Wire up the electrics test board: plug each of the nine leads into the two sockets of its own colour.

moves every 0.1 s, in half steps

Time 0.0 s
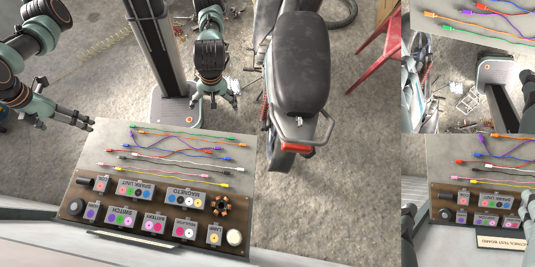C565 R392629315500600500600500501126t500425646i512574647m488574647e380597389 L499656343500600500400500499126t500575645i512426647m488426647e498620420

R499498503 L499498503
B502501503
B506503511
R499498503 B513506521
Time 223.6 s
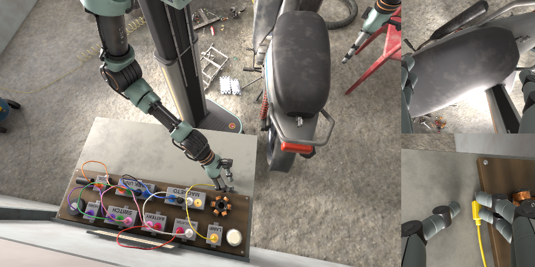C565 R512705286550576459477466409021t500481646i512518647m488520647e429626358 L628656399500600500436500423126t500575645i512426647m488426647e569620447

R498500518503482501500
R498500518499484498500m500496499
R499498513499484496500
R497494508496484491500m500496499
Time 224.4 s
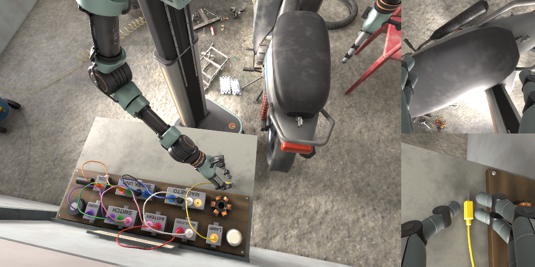C565 R510703288567567467492462408019t500481646i512518647m488516646e422623354 L628656399500600500436500423126t500575645i512426647m488426647e569620447

R492494490
hold
hold
hold
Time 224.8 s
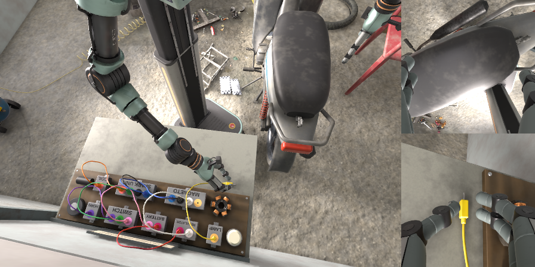C565 R510703287569565468493461408019t500481646i512518647m488517647e421622352 L628656399500600500436500423126t500575645i512426647m488426647e569620447

R501498502
hold
R500498500
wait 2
R496506501500484500500t500503500i500497500m500497500
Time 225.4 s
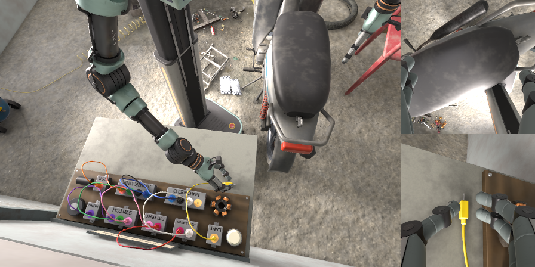C565 R510703287569565469494462408019t500481646i512518647m488517647e421622352 L628656399500600500436500423126t500575645i512426647m488426647e569620447

R494512500498468501500t500505500i500495500m500495500
R495514498497464499500t500505500i500495500m500495500
R496514500499470498500t500505500i500495500m500495500
R498510501499480498500t500505500i500495500m500495500
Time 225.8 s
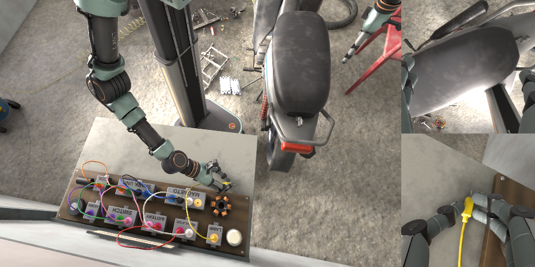C565 R510706287575564485515461409008t500488645i512512647m488512647e423622345 L628656398500600500436500423126t500575645i512426647m488426647e569620447

R498504501t500505500i500495500m500495500
R496504501t500499500i500495500m500499500
Ri500495500
Rt500504499i500498499m500495498
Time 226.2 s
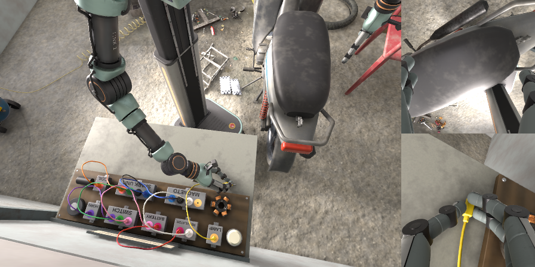C565 R510706287576564486517460410003t500489645i512507647m488513648e424622344 L628656399500600500436500423126t500575645i512426647m488426647e569620447

Rt500515494i500491495m500486494
Rt500524487i500484491m500478490
Rt500526484i500482490m500474487
Rt500524485i500486492m500473486
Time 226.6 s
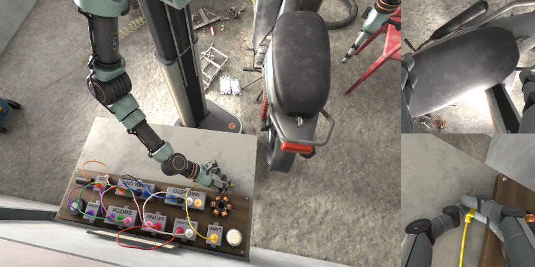C565 R509707287576564486517460410000t500494644i512499642m488513647e424622344 L628656399500600500436500423126t500575645i512426647m488426647e569620447

Rt500523486m500472486
hold
hold
R499482503499498503500
R498464501498494505500
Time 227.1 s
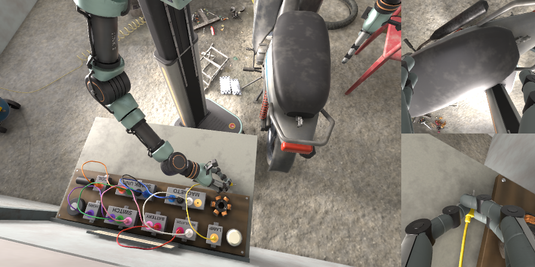C565 R509706287575564486518460410000t500494644i512499642m488513647e423622344 L628656399500600500436500423126t500575645i512426647m488426647e569620447

R499450498490480513500t500520489i500491495m500474487
R499440498483464524500t500515493i500495498m500478490
R499428496475458535500t500509496i500499500m500483493
R496420491472460543500t500508496i500499500
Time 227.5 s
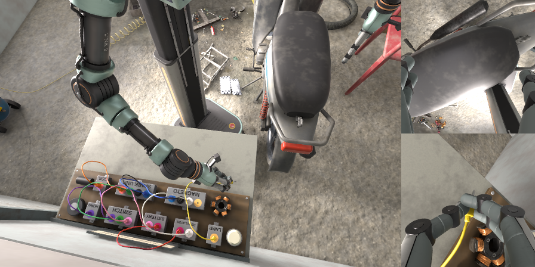C565 R509692286563577494548455424000t500493644i512500643m488513648e417618339 L628656399500600500436500423126t500575645i512426647m488426647e569620447

R490416485470468548500t500509496i500499499m500484493
R485418478467476552500t500511495i500498499m500483493
R474430467467484554500
R464446458470490555500t500514493i500495497m500481491
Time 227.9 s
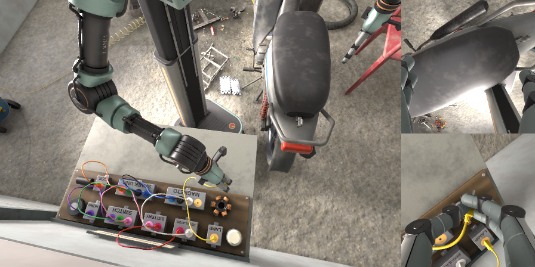C565 R505678282536592485572462441000t500493645i512500643m488513648e417616333 L628656399500600500436500423126t500575645i512426647m488426647e569620447

R454468458473492558500t500516491i500493496m500478490
R449488462476494559500t500519489i500491495m500476488
R445510474480494559500t500521488i500490494m500474487
R446524487480492559500t500523486i500488493m500472485
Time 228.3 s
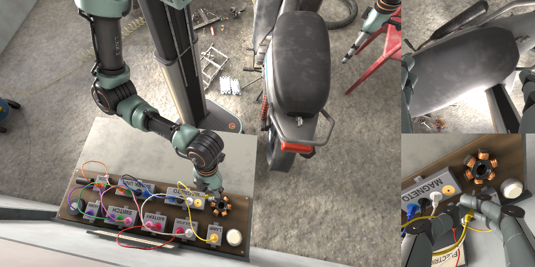C565 R492675272493594467586489451000t500494644i512499642m488513647e429622336 L628656398500600500436500423126t500575645i512426647m488426647e569620447

R454538497483490560500
R464550501485490560500m500471485
R478548500488488552500t500522487
R485544500491488542500
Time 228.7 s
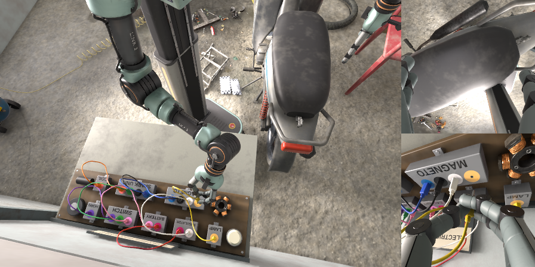C565 R485683271464583458588516456000t500494644i512498642m488513647e445628346 L628656399500600500436500423126t500575645i512426647m488426647e569620447

R491536499494490528500
R491528499495494515500t500518490i500493496m500475487
R493516498498498505500t500512494i500497498m500479490
Rt500507497i500501500m500482492
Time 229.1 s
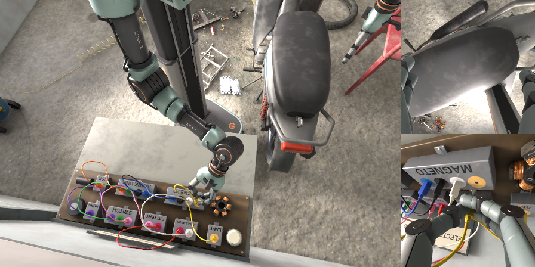C565 R483688270454576453587527459000t500493644i512499642m488513648e450629349 L628656399500600500436500423126t500575645i512426647m488426647e569620447

hold
Rm500483492
hold
R501502502
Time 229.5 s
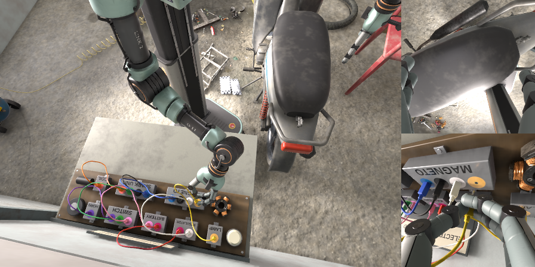C565 R484689270455576453587527459000t500492645i512500643m488512647e451629349 L628656399500600500436500423126t500575645i512426647m488426647e569620447

R501506502
R500510500
R498510501
R498510501
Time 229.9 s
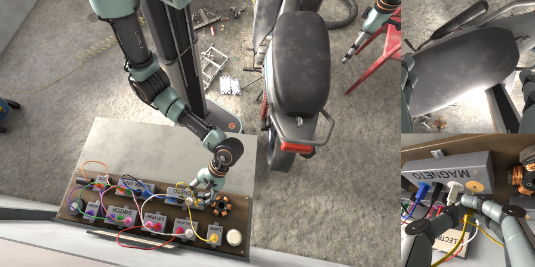C565 R484691270455576453587527459000t500492645i512500643m488512647e451629349 L628656399500600500436500423126t500575645i512426647m488426647e569620447

R498510501
R500508500
R500508500
R499510503
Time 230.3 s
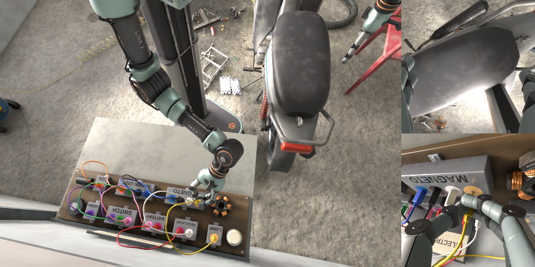C565 R484693270455576453587527459000t500492645i512500643m488512647e452629349 L628656399500600500436500423126t500575645i512426647m488426647e569620447

R497510503
R496512501t500511495i500498499m500482492
R496512500
R496512500
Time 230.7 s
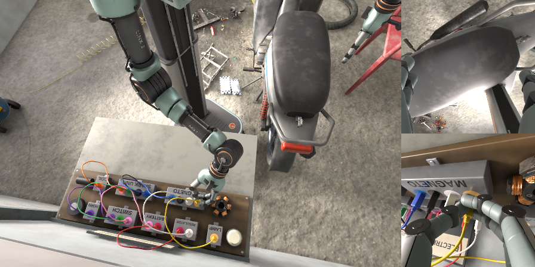C565 R484695270455576453587526459000t500492645i512500643m488512647e453629349 L628656399500600500436500423126t500575645i512426647m488426647e569620447

R494514502t500514493i500496498m500480491
R494516502t500516492i500494497m500478490
R492518501t500519490i500492496m500476488
R494514502t500521488i500490495m500474487
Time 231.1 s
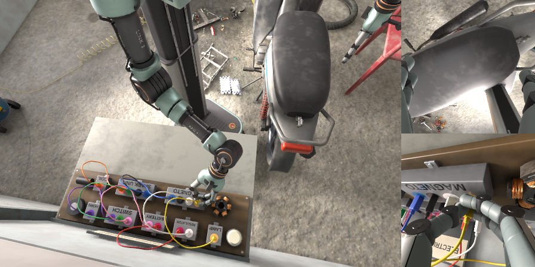C565 R484696270455575452587526458000t500493644i512498642m488512647e453629348 L628656399500600500436500423126t500575645i512426647m488426647e569620447

Rt500524486i500489494m500472485
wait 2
R496506501t500513493i500495497m500484493
R499502503t500501500i500499500m500498500
R498500501t500499500i500502500m500501500
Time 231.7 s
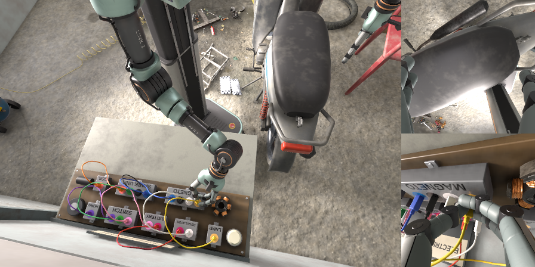C565 R484696270455575453587526458000t500492644i512497642m488512647e453629348 L628656399500600500436500423126t500575645i512426647m488426647e569620447

R499498503t500498500i500503500m500503500
R499496503t500497500i500504500m500504500
R502492506t500493500i500511502m500507500
R506482510t500488500i500519503m500511499
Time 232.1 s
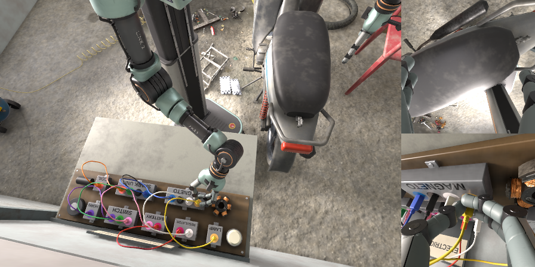C565 R484695271455576453587527459004t500488645i512502642m488516647e453629349 L628656399500600500436500423126t500575645i512426647m488426647e569620447

R510470515t500489500i500519503m500507499
R509452524i500514503
R506436532i500508502
R493426537i500504501
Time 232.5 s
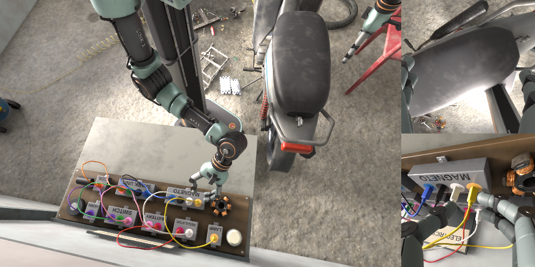C565 R486688274455576453587526459027t500477645i512519646m488523646e452630353 L628656399500600500436500423126t500575645i512426647m488426647e569620447

R479420538500500500500
R471430535t500499500i500502500
R468442528
R475462518
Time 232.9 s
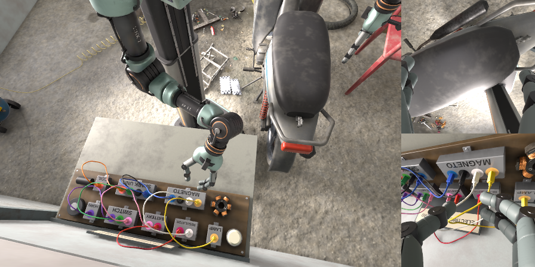C565 R482671283455576453587526459030t500476645i512523646m488523646e446629360 L628656399500600500436500423126t500575645i512426647m488426647e569620447

R483476511
R491486504
R494494502
hold
